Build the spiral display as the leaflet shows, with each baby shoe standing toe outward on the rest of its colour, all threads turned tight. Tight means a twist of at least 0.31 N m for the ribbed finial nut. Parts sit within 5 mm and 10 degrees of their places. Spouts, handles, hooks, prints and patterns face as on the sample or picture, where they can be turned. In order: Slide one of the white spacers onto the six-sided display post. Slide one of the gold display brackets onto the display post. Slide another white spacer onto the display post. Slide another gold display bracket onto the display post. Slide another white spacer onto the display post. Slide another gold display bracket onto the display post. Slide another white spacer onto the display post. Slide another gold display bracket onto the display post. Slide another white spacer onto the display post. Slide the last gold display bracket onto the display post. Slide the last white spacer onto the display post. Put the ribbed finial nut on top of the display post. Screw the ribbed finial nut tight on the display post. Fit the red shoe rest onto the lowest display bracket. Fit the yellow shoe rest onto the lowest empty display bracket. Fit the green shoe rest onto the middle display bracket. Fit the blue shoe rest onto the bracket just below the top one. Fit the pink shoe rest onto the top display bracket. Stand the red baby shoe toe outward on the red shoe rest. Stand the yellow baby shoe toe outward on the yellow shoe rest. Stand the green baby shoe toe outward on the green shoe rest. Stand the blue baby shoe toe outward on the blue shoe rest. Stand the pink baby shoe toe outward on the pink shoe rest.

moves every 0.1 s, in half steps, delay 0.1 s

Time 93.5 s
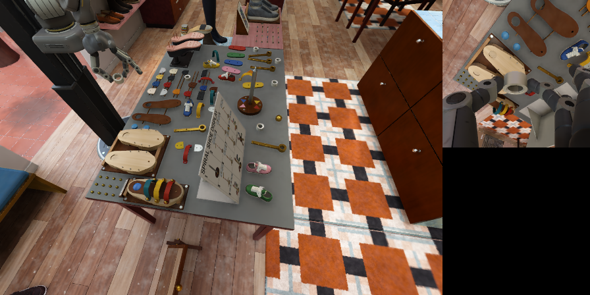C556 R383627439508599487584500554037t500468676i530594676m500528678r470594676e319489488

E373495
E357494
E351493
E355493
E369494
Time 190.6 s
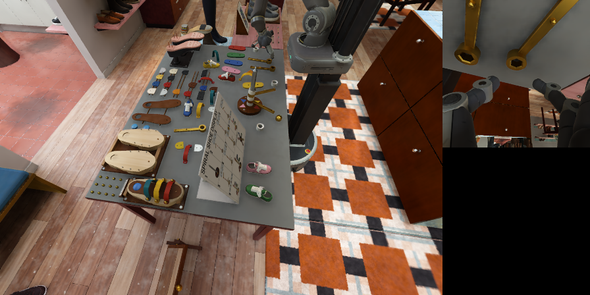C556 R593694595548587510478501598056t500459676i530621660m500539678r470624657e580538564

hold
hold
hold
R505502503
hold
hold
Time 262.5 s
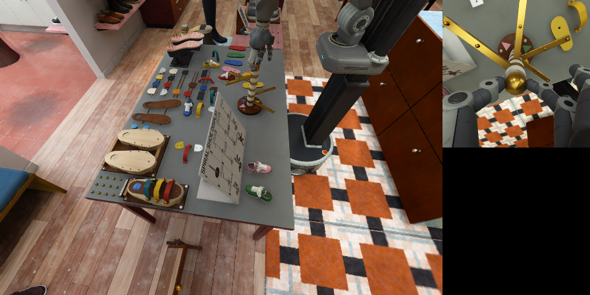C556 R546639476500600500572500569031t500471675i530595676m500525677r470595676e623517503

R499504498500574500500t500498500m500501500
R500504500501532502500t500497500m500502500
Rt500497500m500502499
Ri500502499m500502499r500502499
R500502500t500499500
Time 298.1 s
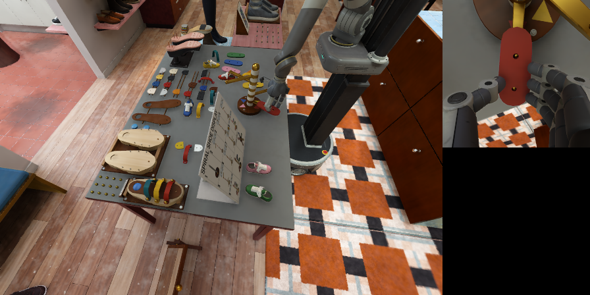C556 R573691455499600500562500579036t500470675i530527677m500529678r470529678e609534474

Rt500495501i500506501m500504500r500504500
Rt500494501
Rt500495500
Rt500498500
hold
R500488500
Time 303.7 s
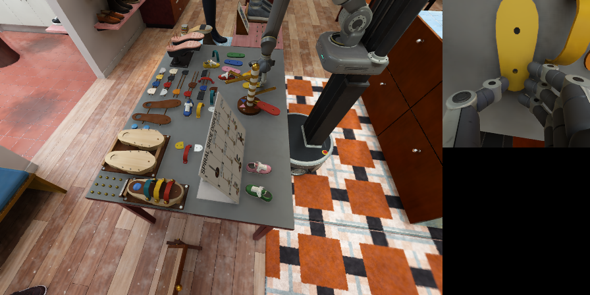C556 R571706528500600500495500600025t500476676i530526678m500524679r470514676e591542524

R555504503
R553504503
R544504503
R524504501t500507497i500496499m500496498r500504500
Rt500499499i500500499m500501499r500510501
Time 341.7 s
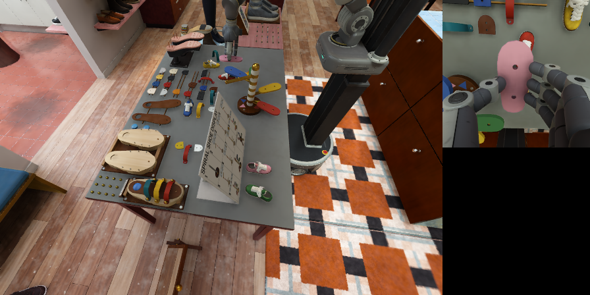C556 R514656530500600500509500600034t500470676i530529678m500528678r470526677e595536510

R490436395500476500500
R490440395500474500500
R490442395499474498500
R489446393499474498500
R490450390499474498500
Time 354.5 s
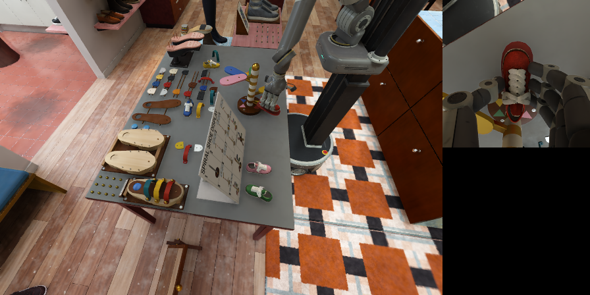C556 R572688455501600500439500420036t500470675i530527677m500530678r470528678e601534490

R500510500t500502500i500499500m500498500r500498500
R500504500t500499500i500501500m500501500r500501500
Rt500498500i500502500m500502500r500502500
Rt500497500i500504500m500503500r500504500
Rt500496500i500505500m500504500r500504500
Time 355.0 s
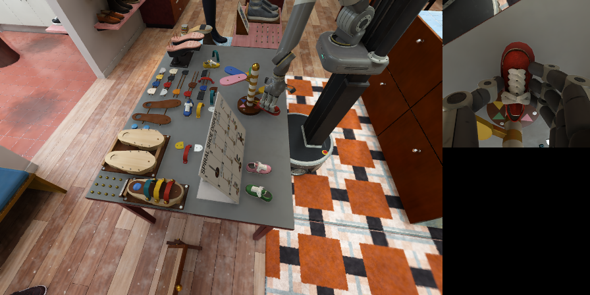C556 R572689455501600500439500420041t500467676i530529677m500532678r470530678e601534490

Rt500493500i500509501m500506500r500507500
Rm500504500
hold
Rr500502500
hold
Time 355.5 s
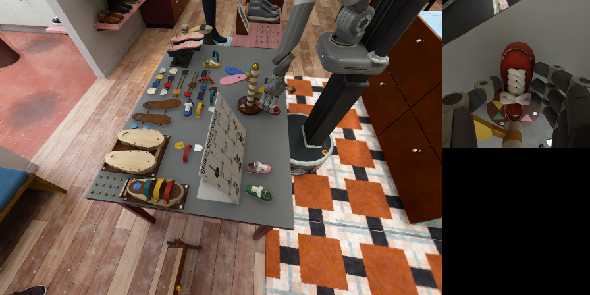C556 R572689455501600500439500420053t500460676i530537678m500537678r470537678e601534490

hold
R500472500t500497500i500503500m500503500r500503500
R501440504500502500500
R504420526500508500500r500503500
R504414550500518500500
R504426578498528501500
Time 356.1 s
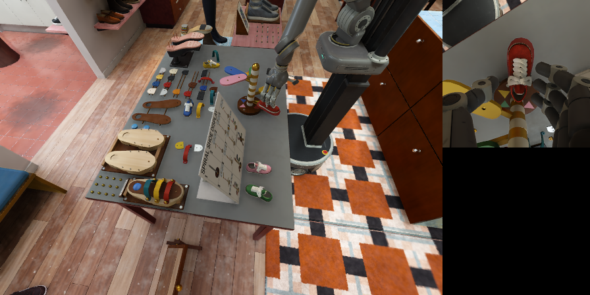C556 R572670463499600499432499427058t500458676i530540678m500540678r470540678e612523499

R504446599498534501500
R502464611499540503500
R496476613499542503500
R492486612499544503500
R486492615499546503500
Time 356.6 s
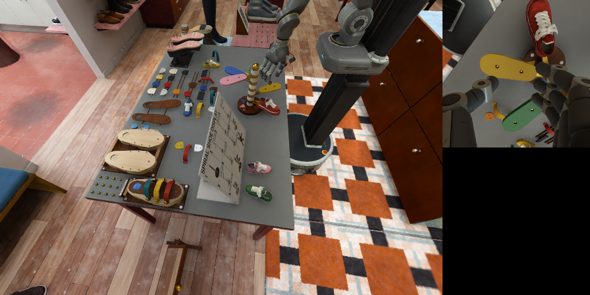C556 R572662490496600498411496455058t500458676i530540678m500540678r470540678e628514512

R481498612499544503500
R475502608501544502500
R468506606501546504500
R463510604501548504500
R459514601501548504500
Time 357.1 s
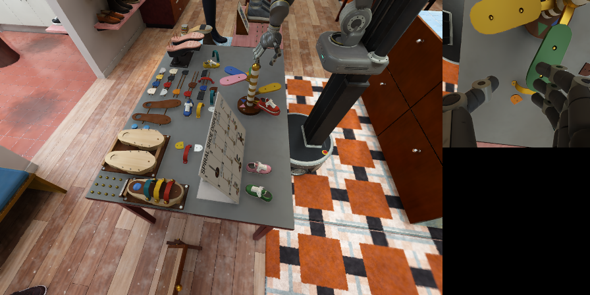C556 R565662521493600499400493498058t500458676i530540678m500540678r470540678e627515520

R451516596502548506500
R445518592502548506500e472518528
R440520589501548504500
R432522586503548503500
R426524580504546505500
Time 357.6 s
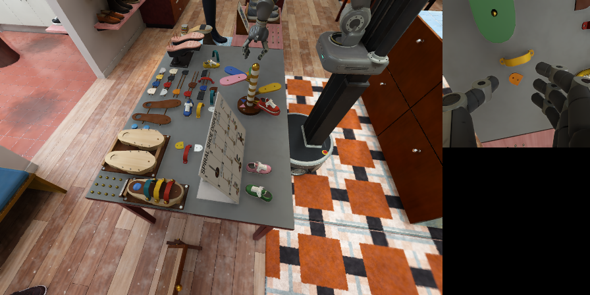C556 R549666547491599504411490544058t500458676i530540678m500540678r470540678e615523528

R421528573504546505500
R419528569504546505500
R414530565506544504500
R407532559506544504500
R403534554504544505500
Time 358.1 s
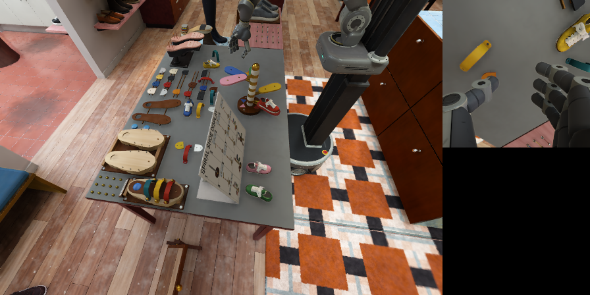C556 R523675568492599512442485580058t500458676i530540678m500540678r470540678e596538530

R402534551504542505500
R399536545505542502500
R397538539505540502500
R407538531505534502500
R418536527503530503500
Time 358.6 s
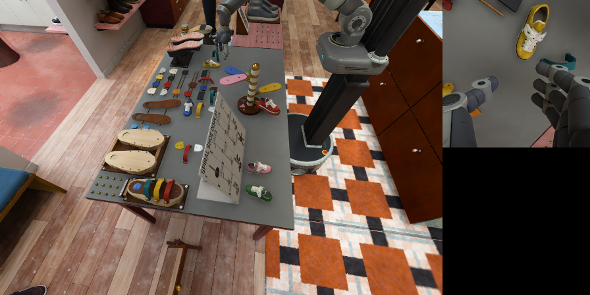C556 R499683580496598517473483595058t500458676i530540678m500540678r470540678e577565531

R427534522504526505500
R436538516503520503500
R450536510503514501500
R476522505503508501500
R494508500
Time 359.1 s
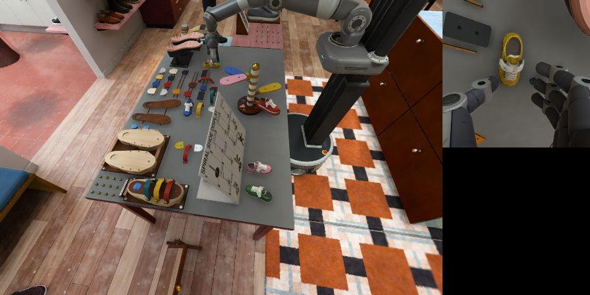C556 R485692584499598520491480598058t500458676i530540678m500540678r470540678e570590534

R499500498
hold
R499510498
R501534497499504503500
R501554497499508503500
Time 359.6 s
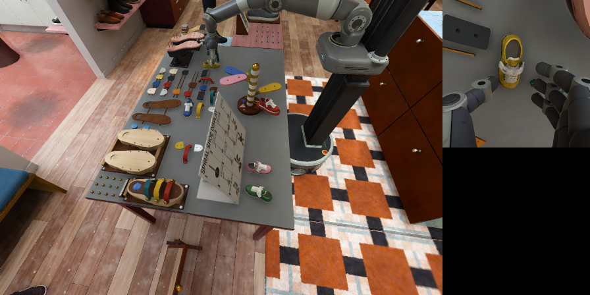C556 R485695584498598520492480598058t500458676i530540678m500540678r470540678e570591533

R499554498
R499544498t500506500i500494500m500494500r500494500
R500532500t500512500i500488500m500488500r500488500
R500522500i500488500m500488500r500488500
R498512501t500511500i500489500m500494500r500489500
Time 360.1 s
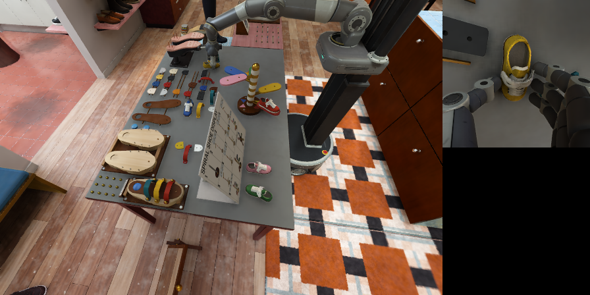C556 R485705583498598519494481598040t500466676i530532679m500530679r470529678e569599534

Rt500500499i500500499m500501499r500502499
Rt500504498i500498498m500499498r500502499
Rt500508497i500496498m500497498r500501499
R500496500
R503472497t500510498i500493499m500494500r500496500
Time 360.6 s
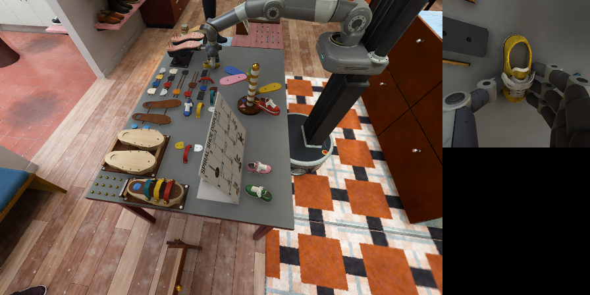C556 R485704583498598519494481598038t500469675i530531678m500530677r470529677e569599534

R508450486m500493499
R522440464502498499500i500493499r500497500
R534442444502494499500t500507499i500495499m500495499r500497500
R542440430500494500500t500507499i500494499m500495500r500497500
R550438423499494498500t500505499i500495499m500496500
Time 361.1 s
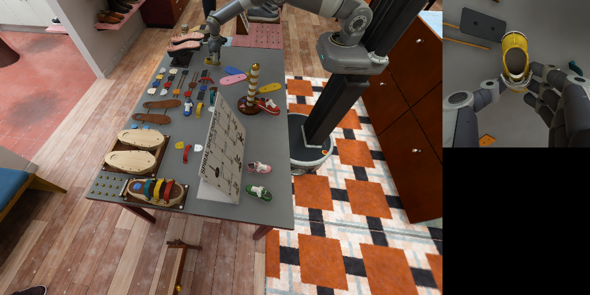C556 R492689572497598520491480598030t500473674i530527677m500527677r470524677e572574524

R555436419499494498500t500506498m500495499
R557438418499494498500t500507498i500495499
R559440420499494498500t500508498i500493499m500493499r500497500
R560442421499494498500
R562444423499494498500t500508498i500493499
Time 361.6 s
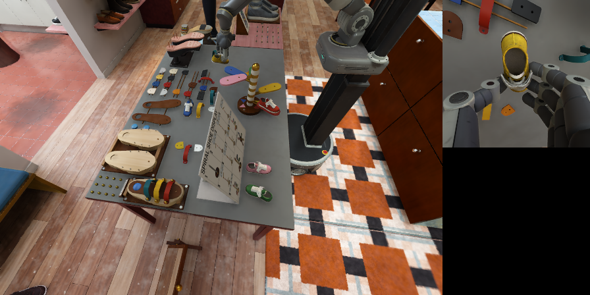C556 R510670548495598520485480597029t500474675i530527678m500526678r470521677e586547509

R566448421501494497500t500509498i500492498m500492498r500498499e569422463
R569452422501494497500
R571456422499492496500
R575460422499492496500
R577466421499494498500
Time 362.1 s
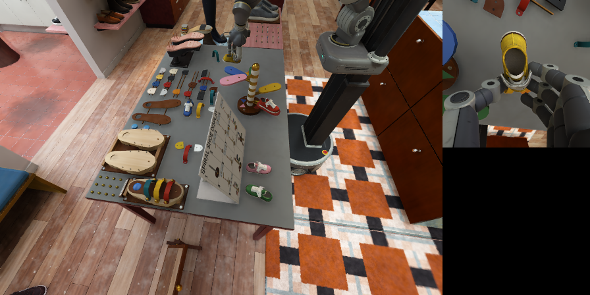C556 R528658528494598519478480596028t500474675i530526678m500526678r470520676e605528499

R581474422499494498500
R584484423501492497500t500508498i500493499
R585494427501492497500m500493498r500501501
R588504428499492498500t500506498i500494499
R589516430499492498500t500505499i500496499m500495499r500502501
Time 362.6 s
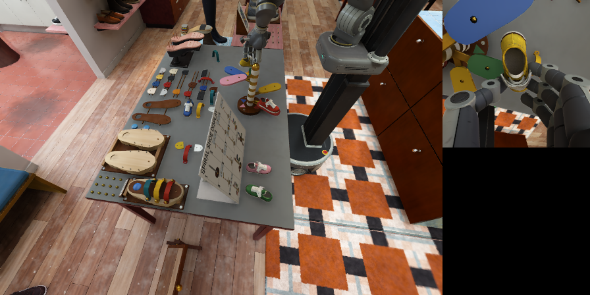C556 R554654505492598519470480593028t500474675i530526678m500526678r470521677e625517494

R590526433499492498500t500504499
R589538436499494498500r500502500
R587548441499494498500t500503499i500497499m500496499
R572548453499494498500
R554540467500496500500t500505499i500496499
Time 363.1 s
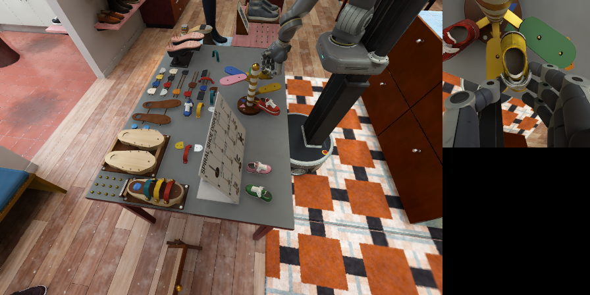C556 R576665490492598519465480591029t500473676i530526678m500526678r470523677e633516489

R530526482500498500500t500507498m500495499r500499500
Rt500506498m500496499
R500502500r500500501
Rt500505499r500501500
R500500500499500498500
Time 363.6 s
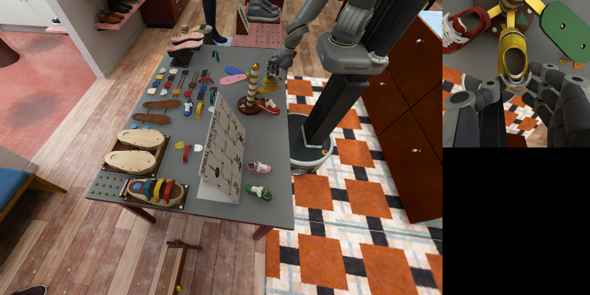C556 R579667488492598519464480591029t500473675i530526678m500526678r470522678e633516487

R498490505t500504499
R491476516499502498500i500497499
R485470534500504496500
R476472550500506494500
R468478568501510491500t500505498i500496499
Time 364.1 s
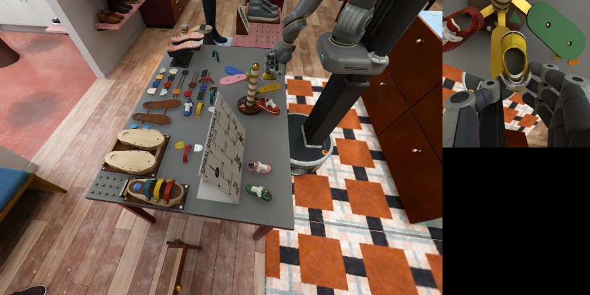C556 R576660495495598518466481592029t500473676i530526678m500526678r470523677e635514493

R466484586503512490500
R469490591500512489500
R473496592500512489500t500506498m500495499r500499500
R477504590502514489500t500507498
R481510591502514489500i500495499
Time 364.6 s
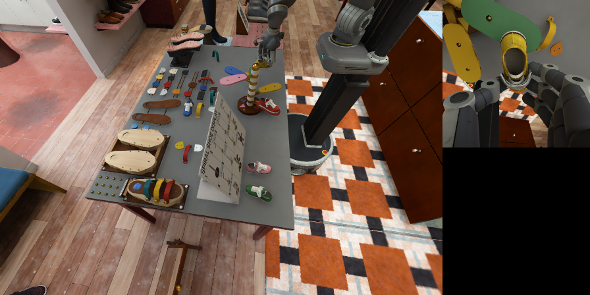C556 R568657520508598519476484596029t500473675i530526678m500526679r470522677e626517498

R487518590500512489500
R496526589501512491500
R499532588501512491500
R502538583498512490500
R505544581499512492500t500506498i500496499
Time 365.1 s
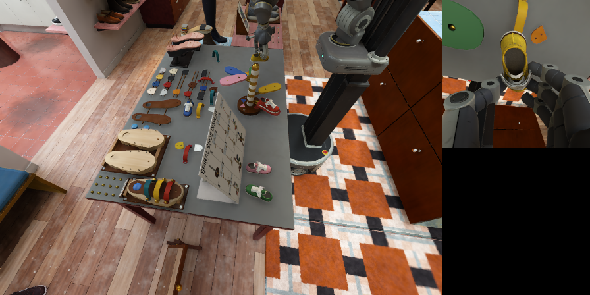C556 R567664544521597516486487598029t500473675i530526678m500526679r470522677e610524505

R510550582499512492500
R515552578499510492500m500495498
R515556573499510492500t500507498i500495499m500494498r500499500
R519560572500510494500t500508498
R523564571500510494500i500494499
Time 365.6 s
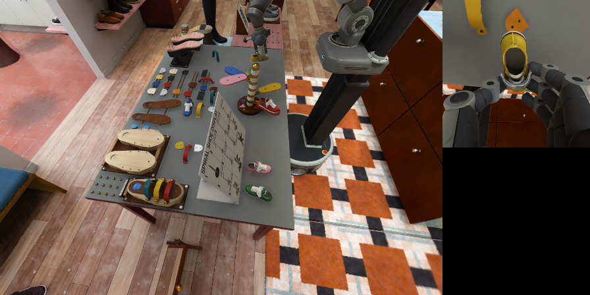C556 R572681568531594511497489599028t500473675i530526678m500525678r470521677e594537517

R522562564500508494500r500499500
R520556557500508494500
R517548545500506496500t500507498
R515540533499504498500t500506498i500495498r500501500
R510524520i500496499m500495499
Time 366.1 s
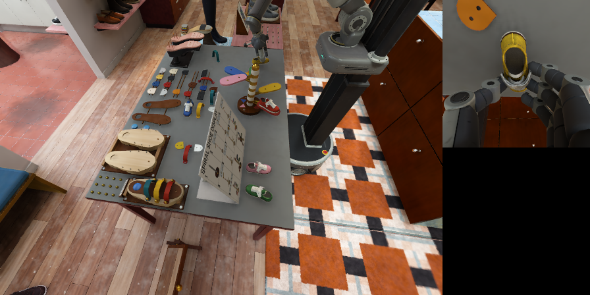C556 R577693580537593508502491600028t500474675i530526679m500525678r470521677e585551529

Rt500504499m500496499r500502500
Ri500497499
hold
Ri500496499
R498512501502502499500
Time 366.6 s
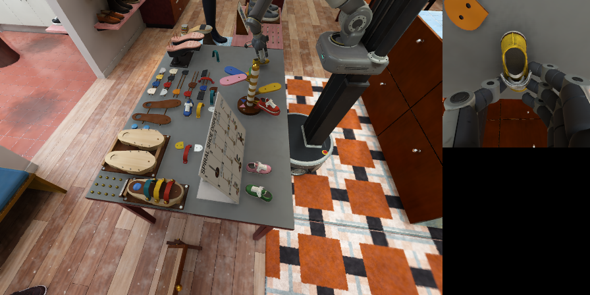C556 R577694581536593508502490600029t500473675i530526678m500526678r470523677e585551529

R498524501t500505499
R500526500
R501522502501500502500
R500516500
R502514499t500504499i500497499
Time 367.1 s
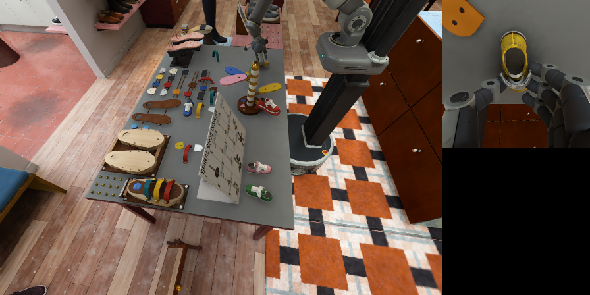C556 R577700581536593509503490599029t500473676i530526678m500526678r470523677e582555530

R500510500t500502499i500499499m500498499
Rt500499500i500501500m500501500
Rt500498500i500502500m500502500r500502500
Rt500497500i500503500m500503500r500504500
Rt500496500i500504500m500504500r500505500
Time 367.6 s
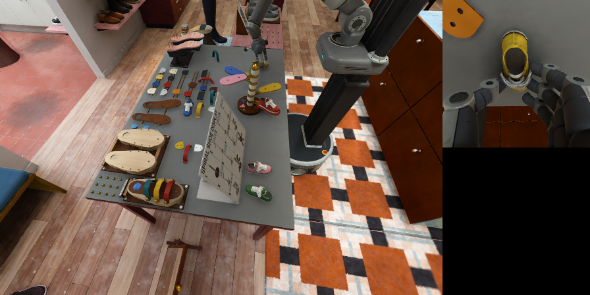C556 R577701581536593509503490599034t500470676i530529678m500528678r470525677e582556530

Rt500490500i500510500m500510500r500511501
Rt500488500i500511500m500512500r500514501
hold
Rr500507500
hold
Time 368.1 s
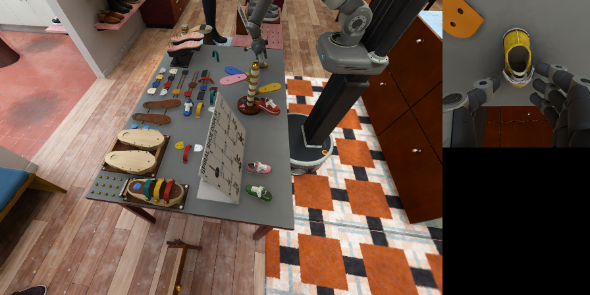C556 R577701581536593509503490599058t500459676i530540678m500540678r470539678e582556530

hold
Rt500499500
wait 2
R501506504497498514500
R504510505494494528500
R508510505491492531500
R507510506491492531500
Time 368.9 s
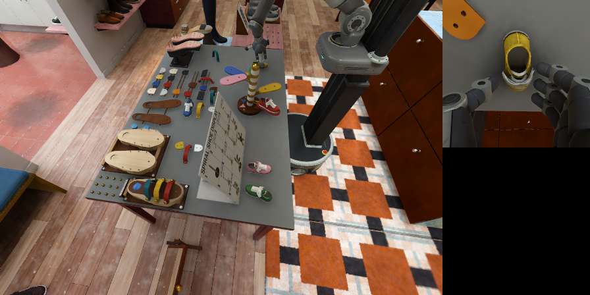C556 R577702581523597507501493600059t500458676i530540678m500541678r470540678e589550539

R505512507491494531500
R505510507490494530500
R504506505495496519500
R501502502
hold
